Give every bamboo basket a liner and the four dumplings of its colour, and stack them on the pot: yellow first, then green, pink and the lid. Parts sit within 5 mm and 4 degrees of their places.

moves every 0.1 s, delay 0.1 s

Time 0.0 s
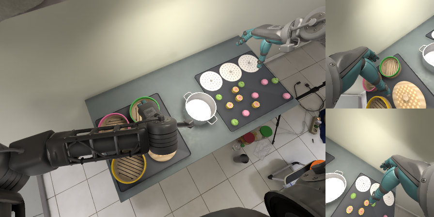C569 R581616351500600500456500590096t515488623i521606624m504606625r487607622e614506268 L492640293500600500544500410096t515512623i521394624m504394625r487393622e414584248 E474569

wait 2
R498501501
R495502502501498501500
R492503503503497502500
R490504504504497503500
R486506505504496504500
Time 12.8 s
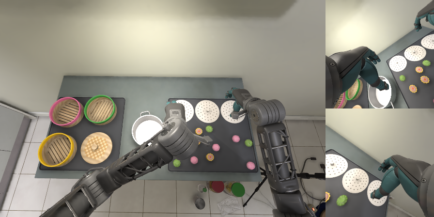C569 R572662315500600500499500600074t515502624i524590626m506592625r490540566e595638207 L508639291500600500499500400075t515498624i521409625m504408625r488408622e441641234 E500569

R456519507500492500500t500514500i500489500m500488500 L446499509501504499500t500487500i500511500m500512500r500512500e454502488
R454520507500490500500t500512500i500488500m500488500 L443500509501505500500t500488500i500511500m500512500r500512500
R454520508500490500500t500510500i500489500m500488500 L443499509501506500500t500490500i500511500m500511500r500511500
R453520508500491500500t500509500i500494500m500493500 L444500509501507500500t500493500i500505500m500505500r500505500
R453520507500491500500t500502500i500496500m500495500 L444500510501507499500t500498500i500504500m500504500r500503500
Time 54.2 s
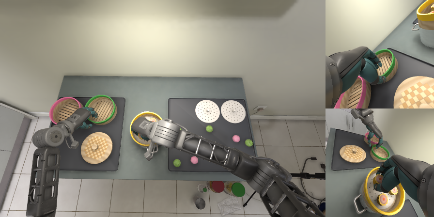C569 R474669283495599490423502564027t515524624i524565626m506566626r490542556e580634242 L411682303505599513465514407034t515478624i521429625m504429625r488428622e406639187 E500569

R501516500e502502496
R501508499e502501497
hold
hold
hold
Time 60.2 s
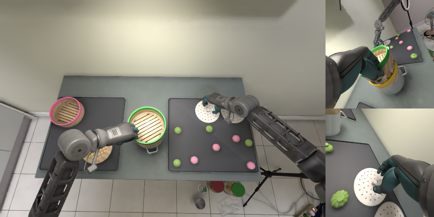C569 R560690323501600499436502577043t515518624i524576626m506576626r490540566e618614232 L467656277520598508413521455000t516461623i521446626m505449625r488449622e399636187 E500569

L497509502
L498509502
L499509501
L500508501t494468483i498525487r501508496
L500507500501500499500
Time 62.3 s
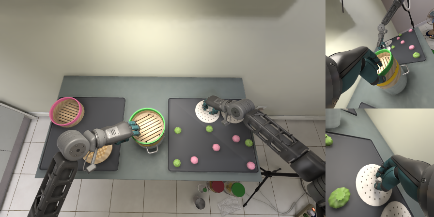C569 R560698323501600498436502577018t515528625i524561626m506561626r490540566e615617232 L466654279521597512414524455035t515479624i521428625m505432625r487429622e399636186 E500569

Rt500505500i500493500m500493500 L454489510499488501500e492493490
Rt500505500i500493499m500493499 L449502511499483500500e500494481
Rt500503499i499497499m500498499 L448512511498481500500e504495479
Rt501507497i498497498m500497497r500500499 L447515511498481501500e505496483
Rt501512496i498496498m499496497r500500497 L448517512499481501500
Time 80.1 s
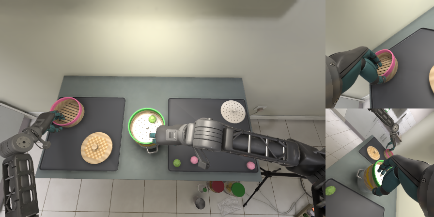C569 R502650274500598521400500499056t515511624i524582626m507582625r490540566e611611247 L373682300501599515499515401034t515478624i521429625m504428625r487428622e402637186 E500569

R521537468499480500500
R518544474500480500500
R515548478500480500500
R513549480500481500500
R510548485500484500500
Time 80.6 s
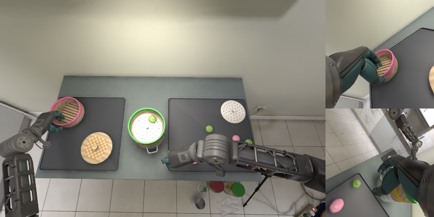C569 R512671258493598519407500464056t515511624i524582626m507582625r490540566e621607236 L373682300501599515499515401034t515478624i521429625m504428625r487428622e402637186 E500569

R508544489500489500500
R504533494500494500500
R502521497
R500510499
hold
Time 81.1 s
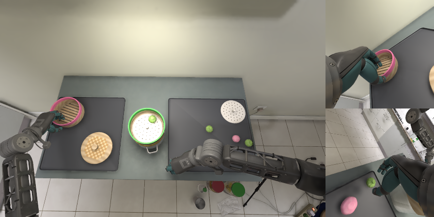C569 R515689254490598518413500451056t515511624i524582626m507582625r490540566e619611235 L373682300500599515499515401034t515478624i521429625m504428625r487428622e402637186 E500569

hold
hold
R501506501t500505500i500495500m500495500
R501512501
R501517500t500505500i500495500m500495500
R500518500t500504500i500494500m500495500
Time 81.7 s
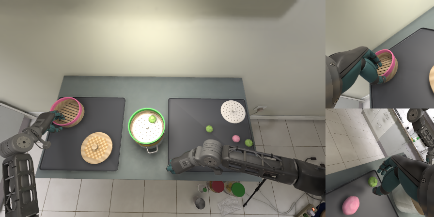C569 R515692254490598518413500451049t515515624i524578626m507579625r490540566e619612234 L373682300500599515499515401034t515478624i521429625m504428625r487428622e402637186 E500569

R500515500t500504500i500494500m500495500
R500511500t500504500i500494500m500495500
Rt500504500i500493500m500495500
Rt500504500i500494500m500495500
R500500500t500504500i500493500m500495500
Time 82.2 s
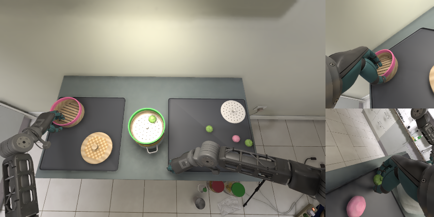C569 R515699254490598518413500451036t515520624i524570626m507571625r490540566e617614234 L373682300500599515499515401034t515478624i521429625m504428625r487428622e402637186 E500569

Rt500505500i500493500m500495500
Rt500500499i500498499m500495500
R500499500t500504499i499496499m500499499
R500495500t501510498i499495498m500498498r500500498
R500487500t502515497i499494498m500497498r500500497
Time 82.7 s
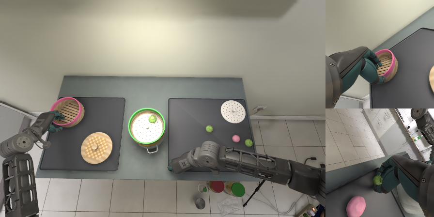C569 R515699254490598518413500451030t515520624i524565626m507566626r490540566e617614234 L373682300500599515499515401034t515478624i521429625m504428625r487428622e402637186 E500569

R500474501500499500500
R499462502500498500500m499495499r500500497
R495454506500495500500t501512498i499493499r500500497
R491451509499492499500i499492498e499487520
R487450513499489500500m500495498r500500497e493488527
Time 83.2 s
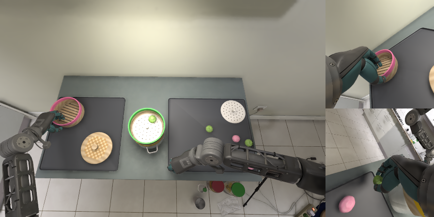C569 R515683255490598518415500448028t515523624i524565626m506567625r490540562e620609236 L373682300501599515499515401034t515478624i521429625m504428625r487428622e402637186 E500569

R485451515500487500500
R483453517500486500500i499493498r500501497
R480455520500486500500
R475461525500486500500
R470468529500486500500r500501498
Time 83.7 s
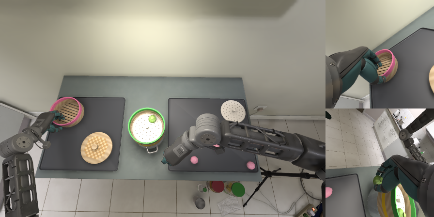C569 R506658263486598515429500430028t515523624i525564625m506566625r490541558e613604251 L373682300500599515499515401034t515478624i521429625m504428625r487428622e402637186 E500569

R466477533500487500500
R463486536500487500500
R462492538500487500500r500501499
R462496538500487500500
R462499537500487500500
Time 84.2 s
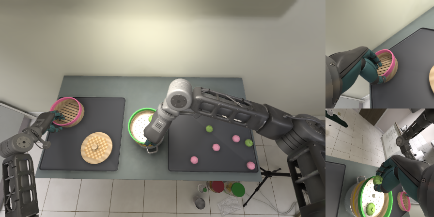C569 R488646281483598510449500414028t515523624i525564625m506566625r490542556e589603270 L373682300500599515499515401034t515478624i521429625m504428625r487428622e402637186 E500569

R464505535500488500500
R473521527501492500500
R484537517e472505501
R494542507
R499535502501500500500
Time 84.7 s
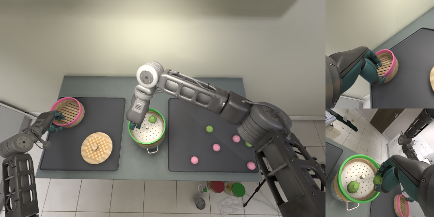C569 R472654296481598507464499407028t515523624i525564625m506566625r490543556e565603277 L373682300500599515499515401034t515478624i521429625m504428625r487428622e402637186 E500569

R500524500
R500515501
hold
R501502500
hold
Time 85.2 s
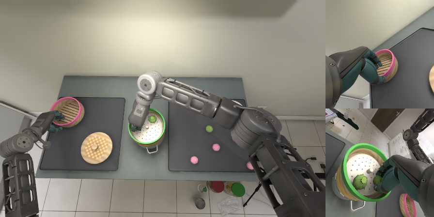C569 R472666297481598507464500407028t515523624i525564625m506566625r490543556e562607275 L373682300500599515499515401034t515478624i521429625m504428625r487428622e402637186 E500569

hold
Rt502510498i499495499m500497499
R500501500t501503500i500498500m500499500
Rt500499500i500501500m500501500
R500500500t500497500i500503500m500503500
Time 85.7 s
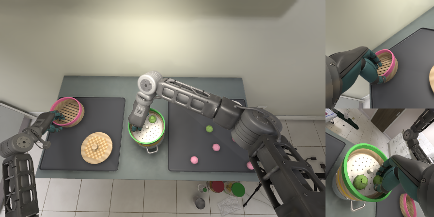C569 R472666297481598507464500407028t515522624i525565626m506567625r490543556e562607275 L373682300500599515499515401034t515478624i521429625m504428625r487428622e402637186 E500569

R500494500t500495500i500505500m500505500
R500486500t500487499i501519499m500514500r500498504
R500474500t500491500i499515500r500497506
R502464500t500495500r500498508
R514461500499503499500i499502500e519485506
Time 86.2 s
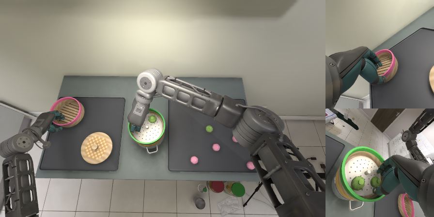C569 R472660297481598508464500407053t515512624i525580625m506579625r490541559e563605276 L373682300500599515499515401034t515478624i521429625m504428625r487428622e402637186 E500569

R529466501498506499500r500500504e533487503
R544480501497511498500e545494495
R552495500496515497500r500500502e551500487
R555503499495517496500e553501481
R555505501495518496500e551500478
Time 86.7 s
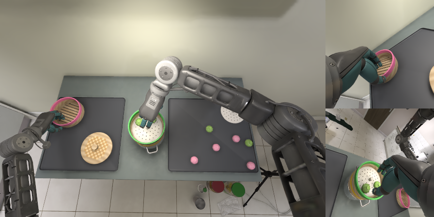C569 R489647297485599507451499413055t515511624i524582626m506582625r490540565e582600274 L373682300501599515499515401034t515478624i521429625m504428625r487428622e402637186 E500569

R554509501495518496500e548499475
R553514501495518497500e544498473
R552519500495518497500
R550524501495519496500
R547529501495519496500
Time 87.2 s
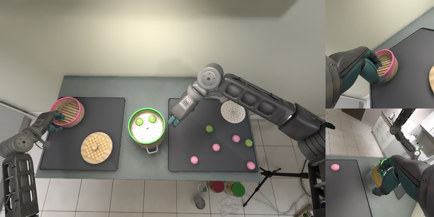C569 R518653297493600502425496434055t515511624i524582626m506582625r490540566e606600261 L373682300501599515499515401034t515478624i521429625m504428625r487428622e402637186 E500569

R545531501495518496500
R545533501496518496500
R544534502496518496500
R544534501496518496500e516496480
R542534501496517497500
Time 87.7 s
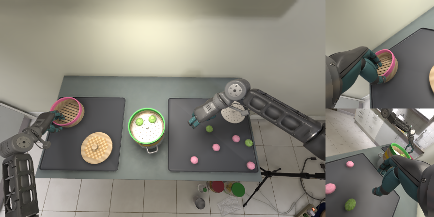C569 R542669297500600494407497464055t515511624i524582626m506582625r490540566e619600247 L373682300501599515499515401034t515478624i521429625m504428625r487428622e402637186 E500569

R536536501497512498500
R526536500498508498500
R514528500
R506519501
R501509501
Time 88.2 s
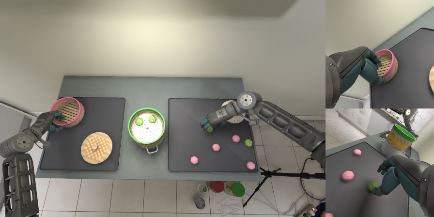C569 R559687297502599489401500483055t515511624i524582626m506582625r490540566e622602241 L373682300500599515499515401034t515478624i521429625m504428625r487428622e402637186 E500569

R500503500500500500500
hold
hold
R500505500t500505500i500495500m500495500
R500511500
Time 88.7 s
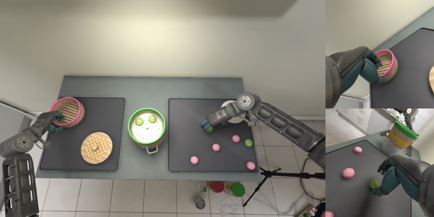C569 R559689297502599489401500483055t515511624i524582626m506582625r490540566e621603241 L373682300500599515499515401034t515478624i521429625m504428625r487428622e402637186 E500569

R500517499i500495500m500495500
R500519500t500504500i500494500m500495500
R500516500t500504500i500495500m500495500
R500511500t500504500i500494500m500495500
Rt500504500i500494500m500495500
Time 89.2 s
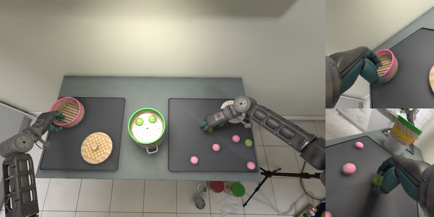C569 R559697297502599489401500483041t515518625i524574626m506574625r490540566e618607242 L373682300500599515499515401034t515478624i521429625m504428625r487428622e402637186 E500569

Rt500504500i500494500m500495500
R500500500t500505500i500494500m500495500
Rt500505500i500494500m500495500
Rt500502500i499498500m500499500
R500499500t501506499i499497499m500498499r500500499
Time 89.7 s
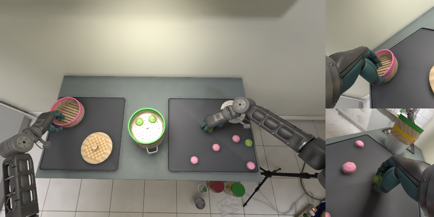C569 R559698297502599489401500483030t515522625i524566626m506568625r490540566e618608242 L373682300500599515499515401034t515478624i521429625m504428625r487428622e402637186 E500569

R500494500t501511497i499496498m500497498r500500497
R500487500t501513497i499495498m500495498
R499474500i499494498r500500497e510486499
R495463499500499500500i499493498m500493498r500500497e512482500
R485457498500495500500
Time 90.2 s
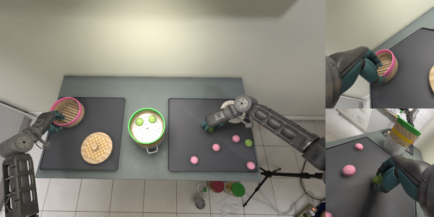C569 R559693297502599489401500483028t515524624i524566625m506568625r490540563e620605241 L373682300500599515499515401034t515478624i521429625m504428625r487428622e402637186 E500569

R473458495500491500500t500512498r500500497
R463461494500488500500
R459465494499487500500r500501497
R457467493499486500500
R457467493500486500500e482499525
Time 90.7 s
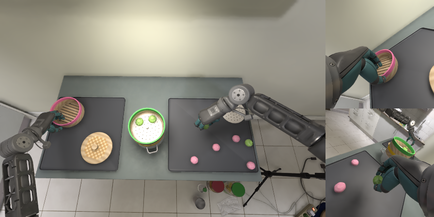C569 R545671295504599490405500467028t515523625i524565625m506567625r490541559e620600246 L373682300500599515499515401034t515478624i521429625m504428625r487428622e402637186 E500569

R457467493500486500500i499494499m500494498r500501498e480497526
R458467493500486500500
R456470493499486500500
R454473492499486500500
R451478492499486500500
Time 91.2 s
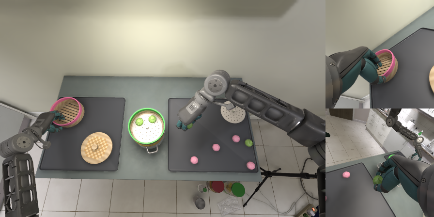C569 R522654291507599491417501444028t515523625i524565625m506567625r490542556e608599260 L373682300500599515499515401034t515478624i521429625m504428625r487428622e402637186 E500569

R450483492500487500500
R448490492500487501500e454500525
R450499492500488501500e453501521
R461518494500492500500e462507511
R476535496500496500500
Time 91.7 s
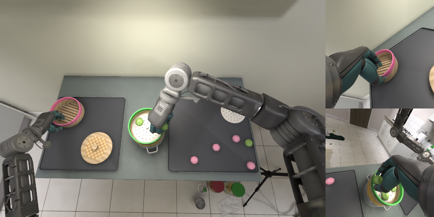C569 R495647287508599492433500426028t515523625i524565625m506567625r490542556e585600274 L373682300500599515499515401034t515478624i521429625m504428625r487428622e402637186 E500569

R490540497
R497535499
R500524501
R500514501
R500506500
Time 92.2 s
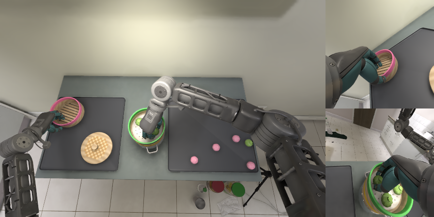C569 R489663286509599492436500423028t515523625i524565625m506567625r490542556e576607272 L373682300500599515499515401034t515478624i521429625m504428625r487428622e402637186 E500569

hold
R500500500
hold
Rt501510498i499496499m500496499r500501500
Rt500503500i500498500m500499500
R500501500t500499500i500501500m500501500r500499500
Rt500497500i500503500m500503500r500499500
